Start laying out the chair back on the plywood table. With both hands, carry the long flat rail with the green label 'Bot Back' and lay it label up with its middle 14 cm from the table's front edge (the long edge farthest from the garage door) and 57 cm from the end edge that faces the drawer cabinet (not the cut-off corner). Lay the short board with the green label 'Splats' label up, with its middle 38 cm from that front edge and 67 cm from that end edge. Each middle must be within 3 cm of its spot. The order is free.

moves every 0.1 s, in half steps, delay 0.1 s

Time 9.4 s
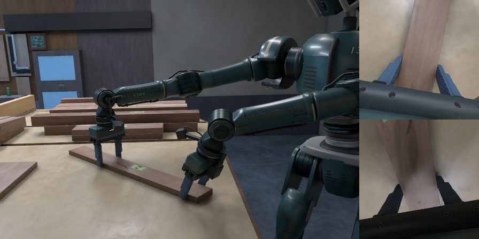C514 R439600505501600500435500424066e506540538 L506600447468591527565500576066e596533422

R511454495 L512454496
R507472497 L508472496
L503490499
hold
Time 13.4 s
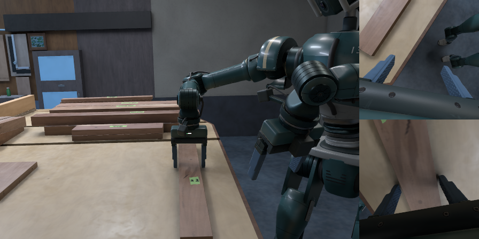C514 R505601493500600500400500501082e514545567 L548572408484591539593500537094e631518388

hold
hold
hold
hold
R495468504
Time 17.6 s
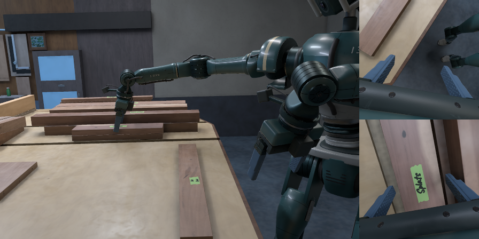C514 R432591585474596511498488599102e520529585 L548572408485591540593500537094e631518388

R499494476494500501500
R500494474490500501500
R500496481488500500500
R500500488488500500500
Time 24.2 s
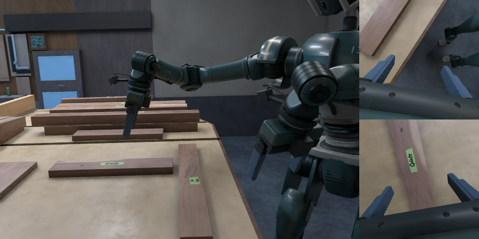C514 R458571496474597500498500600110e509537559 L548572408485591540593500537094e631518388

hold
hold
hold
hold
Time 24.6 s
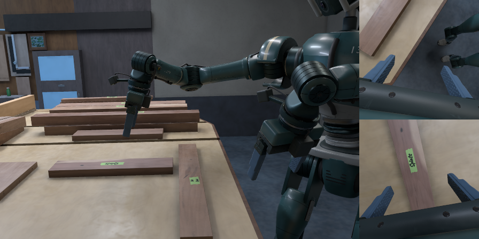C514 R458571496474597500498500600110e509537559 L548572408485591540593500537094e631518388

done
